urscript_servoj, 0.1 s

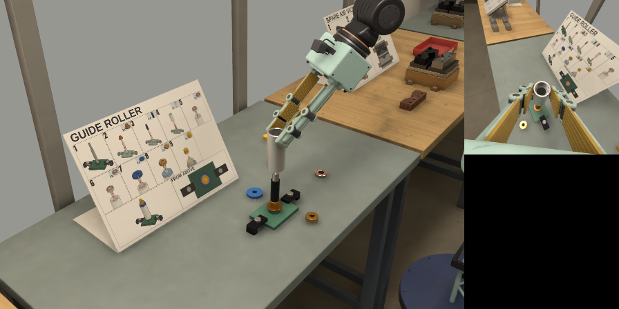R joints 32 36 135 0 -32 0, 669 -397 242, 55 -34 -76, -53 -85 0, 44. Torso joints 294. Camera 1548 198 816, -65 -56 -52, -64 77 -1
servoj([0.5562, 0.6351, 2.3629, -0.0036, -0.5607, 0.0023])
rq_move(191)
set_torso([0.294])

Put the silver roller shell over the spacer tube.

servoj([0.5573, 0.6862, 2.3688, -0.0043, -0.6181, 0.0022])
rq_move(205)
